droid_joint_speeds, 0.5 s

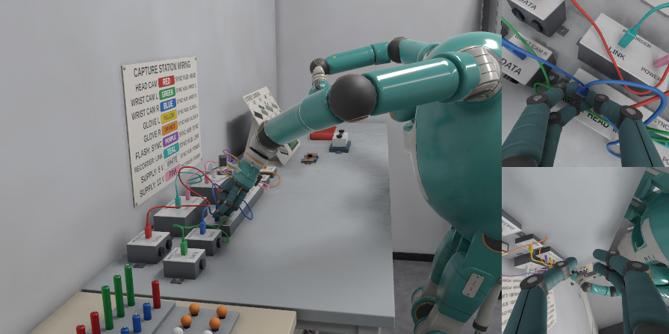R joints 67 91 -65 92 -33 77 16, 414 -309 1004, -12 74 -67, -97 7 25, 23, tips 0 -21 145, 12 19 147, -12 19 147. L joints 78 62 -84 95 -134 60 7, 608 299 855, 56 18 -81, 46 -88 12, 0, tips 0 7 142, 12 -17 148, -12 5 141. Torso joints 474. Base. Camera 229 1506 1275, 23 -94 -24, -97 -23 -3

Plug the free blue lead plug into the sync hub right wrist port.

[-0.01, 0.00, 0.00, 0.00, 0.00, 0.00, -0.01, 0.82, 0.000, 0.000, 0.000, 0.000, 0.000, 0.000, 0.000, 0.000, 0.000, 0.02, 0.04, 0.01, 0.07, 0.02, 0.04, 0.00, 0.77, 0.000, 0.084, 0.037, 0.000, -0.070, 0.026, 0.000, -0.074, 0.025, 0.002, 0.000, 0.000, 0.000]
